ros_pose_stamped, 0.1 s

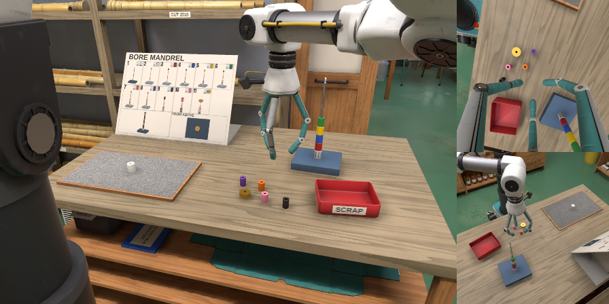R 528 -269 860, 1 0 -100, 94 -35 1, 51, tips 0 -32 199, 27 16 199, -27 16 199. Camera -212 -249 1210, 89 12 -43, 13 -99 -2
pose: {position: {x: 0.5280, y: -0.2691, z: 0.8604}, orientation: {x: 0.821, y: 0.571, z: 0.002, w: 0.002}}
gripper: {position: 0.0507}
thumb: {thumb_x: 0.0000, thumb_y: -0.0319, thumb_z: 0.1994}
index: {index_x: 0.0274, index_y: 0.0161, index_z: 0.1994}
middle: {middle_x: -0.0274, middle_y: 0.0158, middle_z: 0.1994}

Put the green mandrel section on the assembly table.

pose: {position: {x: 0.5767, y: -0.3311, z: 0.9019}, orientation: {x: 0.819, y: 0.573, z: 0.001, w: 0.001}}
gripper: {position: 0.0516}
thumb: {thumb_x: 0.0000, thumb_y: -0.0324, thumb_z: 0.1994}
index: {index_x: 0.0275, index_y: 0.0164, index_z: 0.1993}
middle: {middle_x: -0.0278, middle_y: 0.0160, middle_z: 0.1995}
